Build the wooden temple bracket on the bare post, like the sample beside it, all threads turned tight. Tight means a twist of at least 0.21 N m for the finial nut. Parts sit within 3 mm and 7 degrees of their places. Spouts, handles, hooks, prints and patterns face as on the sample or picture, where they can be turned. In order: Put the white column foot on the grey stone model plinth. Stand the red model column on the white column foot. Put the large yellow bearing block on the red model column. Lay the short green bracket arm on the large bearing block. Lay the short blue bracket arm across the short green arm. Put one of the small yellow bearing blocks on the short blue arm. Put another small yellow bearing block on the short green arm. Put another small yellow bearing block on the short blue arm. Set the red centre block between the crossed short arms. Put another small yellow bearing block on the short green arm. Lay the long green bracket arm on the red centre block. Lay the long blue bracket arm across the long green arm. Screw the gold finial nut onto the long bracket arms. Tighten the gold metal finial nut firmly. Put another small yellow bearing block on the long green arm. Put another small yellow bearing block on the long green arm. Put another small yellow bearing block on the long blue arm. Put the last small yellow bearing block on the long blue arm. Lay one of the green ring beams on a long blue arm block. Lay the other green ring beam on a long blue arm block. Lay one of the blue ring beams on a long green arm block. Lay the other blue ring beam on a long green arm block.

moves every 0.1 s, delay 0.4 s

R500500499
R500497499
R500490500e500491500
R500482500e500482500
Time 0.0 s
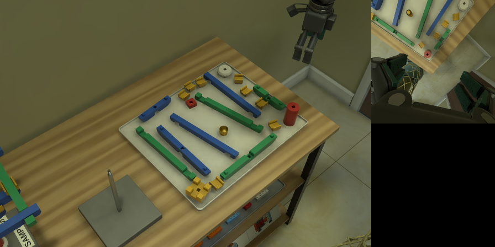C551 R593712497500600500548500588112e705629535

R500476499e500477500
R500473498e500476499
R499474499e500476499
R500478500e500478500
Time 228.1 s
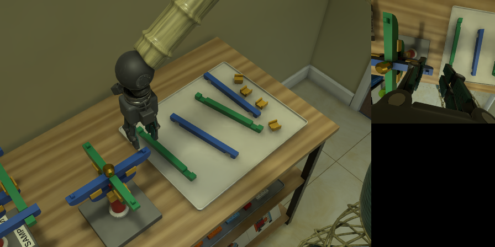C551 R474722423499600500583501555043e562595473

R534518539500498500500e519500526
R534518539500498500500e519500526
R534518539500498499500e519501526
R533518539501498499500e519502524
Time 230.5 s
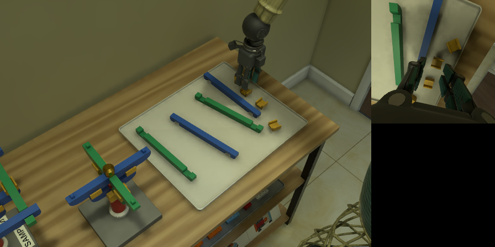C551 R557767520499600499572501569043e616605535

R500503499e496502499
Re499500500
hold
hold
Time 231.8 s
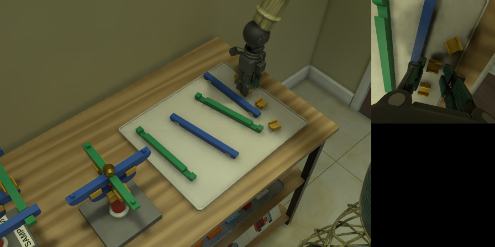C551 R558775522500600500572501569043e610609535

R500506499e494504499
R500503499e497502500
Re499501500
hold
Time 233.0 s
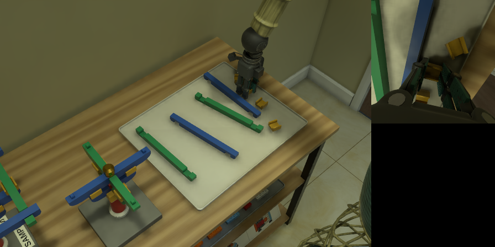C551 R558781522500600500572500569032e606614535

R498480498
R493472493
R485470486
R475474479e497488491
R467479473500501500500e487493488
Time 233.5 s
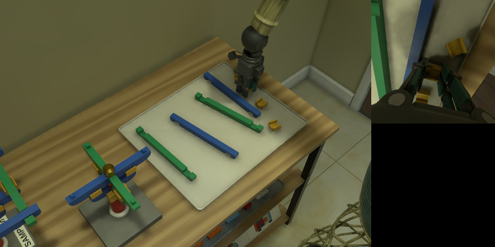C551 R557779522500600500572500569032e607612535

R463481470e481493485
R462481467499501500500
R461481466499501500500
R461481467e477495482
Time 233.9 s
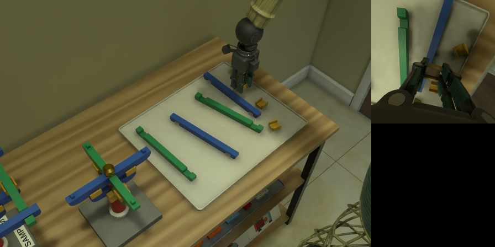C551 R549767515500600501572500569032e609605532

R461481467500501500500e479496483
R461481467e479497482
R462482467500501501500e479497481
R461481467
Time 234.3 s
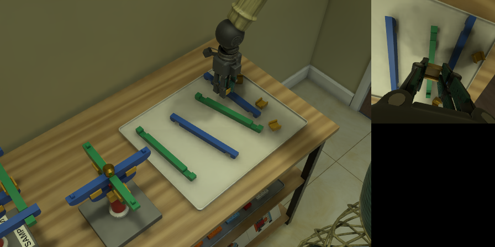C551 R533759501500600500573500568032e599602524

R461481468500501500500
R461481468499501500500e480500481
R461481467e481501482
R462481468500501501500e480501480
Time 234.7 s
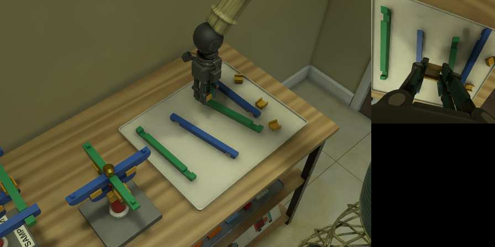C551 R516751487500600501574500567032e589601516

R462481468e479501478
R461481467500501500500e479502477
R461481467e479504476
R462482467e480504476
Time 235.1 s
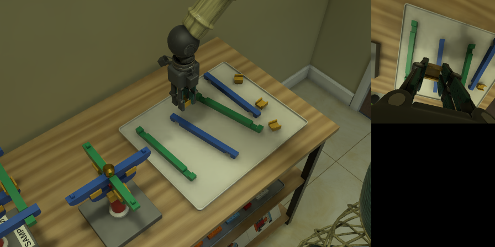C551 R499743473500600500575500566032e580600506

R462481467500501501500e480504475
R462481468e480505475
R461481467500501501500e479508474
R461481467
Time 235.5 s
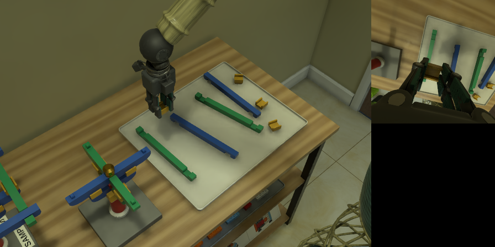C551 R482735459501600501576499565032e570601496

R462482468499501500500
R462482468
R464482470500501501500e480512471
R466484471e482513473
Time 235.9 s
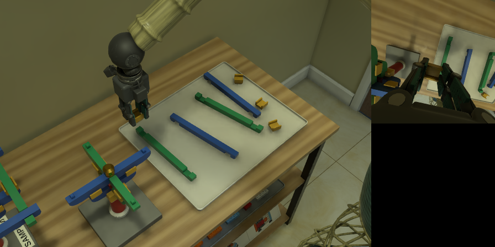C551 R465726444500600501577499564032e561604485

R471486476e485512476
R476488479e487511478
R482493484500501501500
R486498488
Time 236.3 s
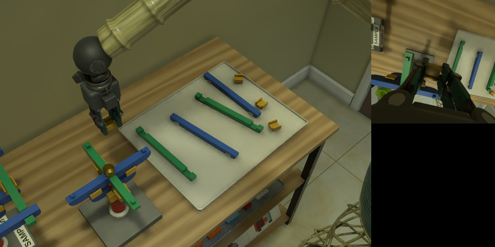C551 R451720432501600500578499563032e552609472

R491507493
R496514496500500500500
R498514499
R500510500
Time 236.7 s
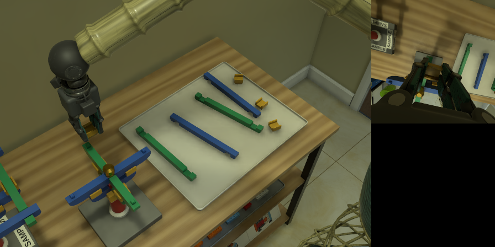C551 R439715423500600500578500562032e546614462

R501506500
R500504500
hold
hold
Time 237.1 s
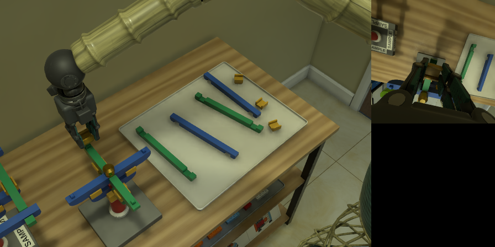C551 R437720421500600500579500562032e543618459

hold
hold
R501500500
hold
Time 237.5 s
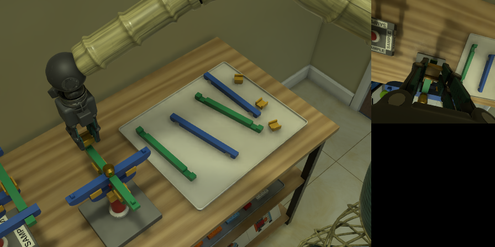C551 R437721421500600500579500562032e543619459

hold
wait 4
R500501500
R499503499500499499500
R499505499
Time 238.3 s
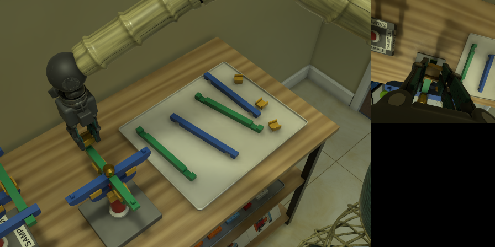C551 R437721421500600500579500562032e543619459

R499505499
R499504499
R500504499
R500505499
R500505500
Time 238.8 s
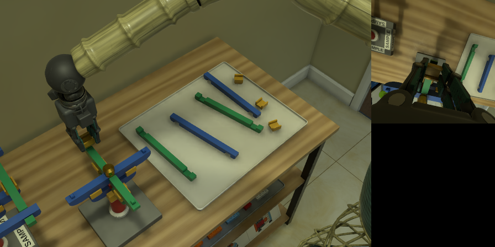C551 R437723421501600500578499563032e542620459

R500505500
R501506500e497506503
R500507500
R500506500
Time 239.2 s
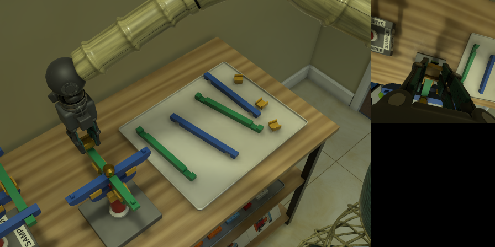C551 R437725421501600500578499563032e542621458

hold
hold
R500502500
R500501500500500499510
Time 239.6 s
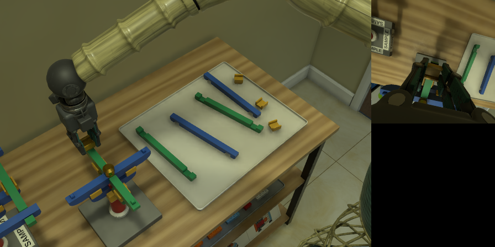C551 R437726421500600500578500563032e541623459

R500500500500500499507
hold
hold
hold
hold
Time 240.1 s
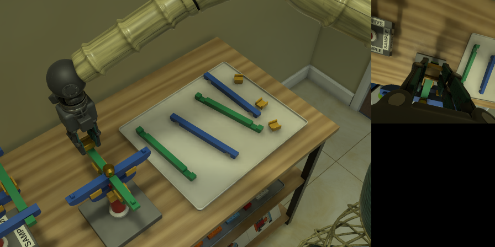C551 R437726421501600500578499563038e541623459

hold
R501490499
R502480500500499500508
R507475504500497500500
R514478509500495500500
R524490516500492500500
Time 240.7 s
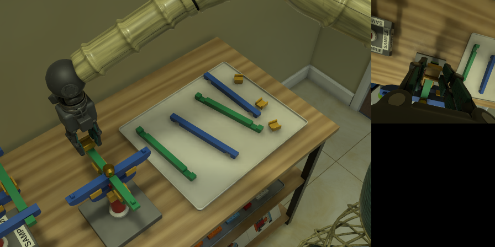C551 R437726421501600500578499563039e541623459

R533503521500489500500e519483532
R539513525500486500500e521486538
R541515527500485500500e522487539
R544517528500484499500
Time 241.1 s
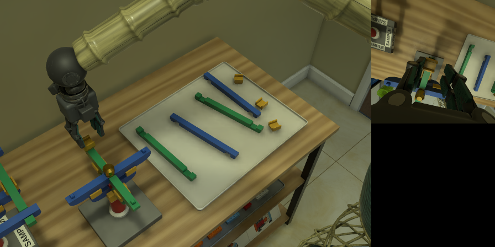C551 R439717423501600500575499566047e545616461

R544517528500484499500
R544517528500485499500
R543517527500485499500e524497536
R543517527500484500500e524500536
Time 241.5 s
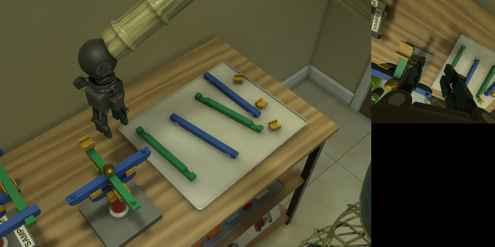C551 R455721433500600501561500579047e554609477

R543518528500484499500e525500534
R543517528500485499500e525500532
R543517527500485499500e527501533
R544516527500485499500e527501531
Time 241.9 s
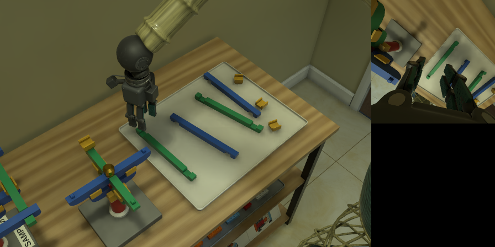C551 R475729445500600501541499591047e564605492

R543517528500484500500e528502530
R543517528500484500500e528504529
R543517527500485499500e529506528
R543517528501485499500e530506527
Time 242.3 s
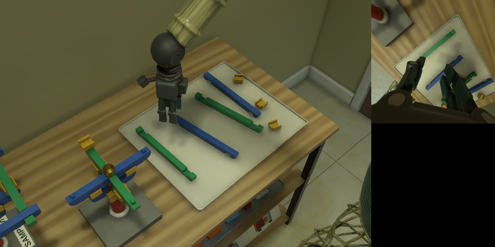C551 R493736457500600500518500598047e576605507

R543517527501485499500e531507527
R543517527500484500500e532508527
R543517528500484500500e534508526
R544517528500485499500e535509524
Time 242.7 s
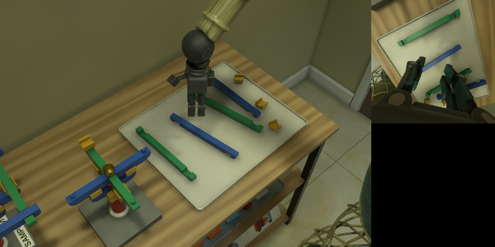C551 R512744470500600500494500600047e589607520

R544517527501485499500e535510523
R543517527501485499500e537511523
R542517527500485499500
R541517526500485499500
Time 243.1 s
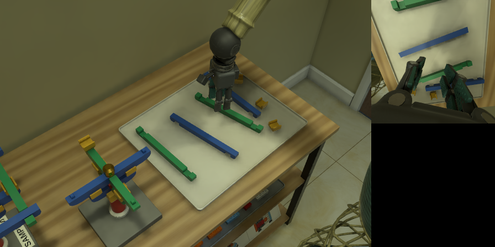C551 R531751482500600500470500595047e604610532

R538514524501486500500e537510516
R533513520501488500500
R528511517500490500500
R522511514500492499500
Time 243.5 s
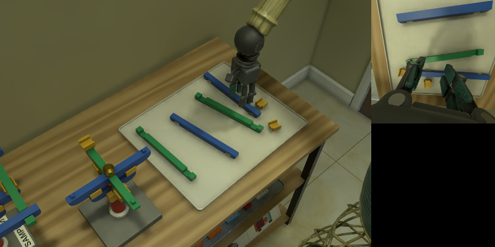C551 R550759494500600499449501586047e620615542

R516511511501495499500
R510515506501497499500e501509504
R505517502501498500500e496512504
R502516501
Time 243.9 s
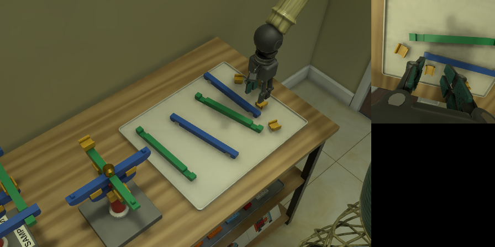C551 R565765504500600499434500575047e635619548

R500511500500500500500
R499505499
R500502499
hold
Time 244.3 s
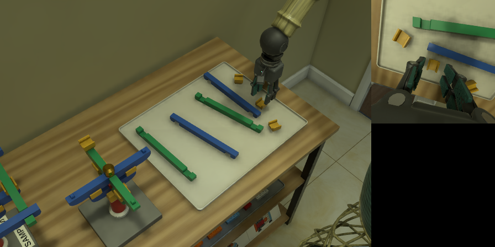C551 R570770507501600500430501571047e637623550

hold
R500500500
hold
hold
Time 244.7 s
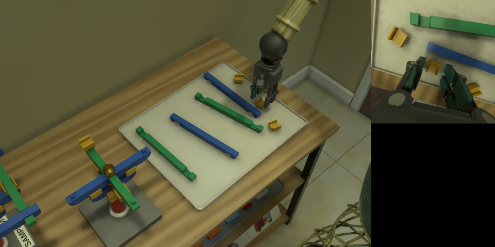C551 R570774507500600500429500571047e635625551

R500504499
R500509499
R499512499
R499512500
R500510500
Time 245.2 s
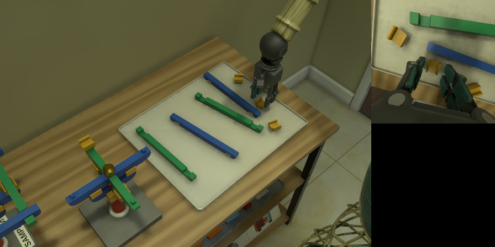C551 R570775507500600500429500571047e635625551

R500506500e500507503
R500503499e502505503
Re501502501
hold
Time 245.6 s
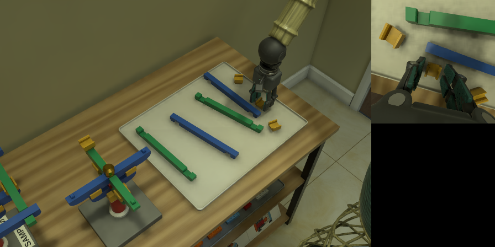C551 R570780507501600500429501571047e631628551

R500499500500500501475
hold
hold
R500500499
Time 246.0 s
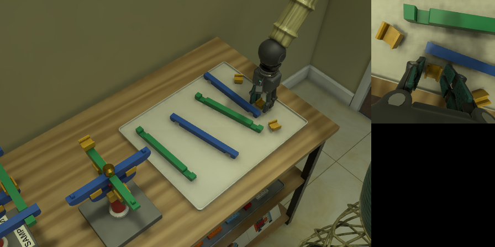C551 R570781507500600500429500571047e631630551

hold
hold
hold
R499490499
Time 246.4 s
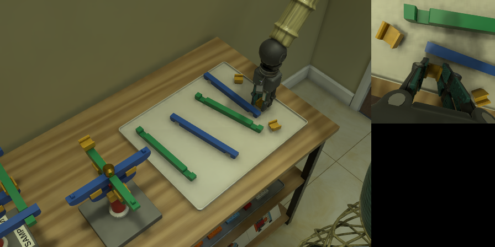C551 R570781507500600500429500571032e632630552

R498480497
R494472490
R487470482500501499500e494481491
R478474473e480483489
R473480466e467486486
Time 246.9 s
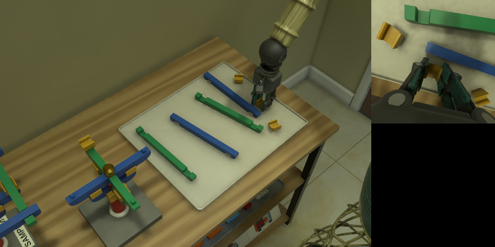C551 R570780507499600500429500571032e633629551

R470482461500501500500e461486482
R468481459e461487480
R468481458e462488479
R468481458e463488478
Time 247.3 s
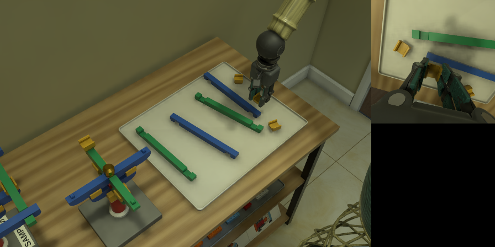C551 R564768500500600500430500571032e630621548

R468481459499501501500e464488476
R468481459e465489474
R468481459500501500500e467490474
R468481459500501500500e469492474
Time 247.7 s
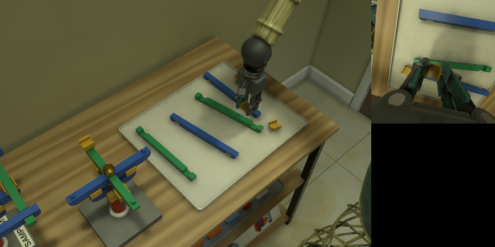C551 R551760483501600501431500572032e612615539

R467481459e470492474
R468481459499501501500e471493473
R468481459e473493472
R468481460499501500500e474495472
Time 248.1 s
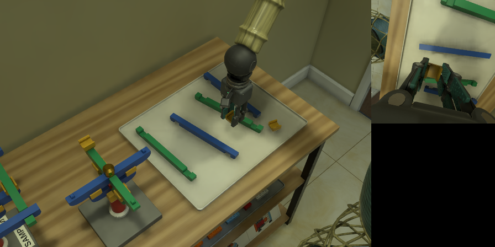C551 R537752465500600501432500573032e596610527

R468481459500501500500e474496471
R469482459500501500500e475497471
R469482459e476498470
R468481459499501501500e478498470
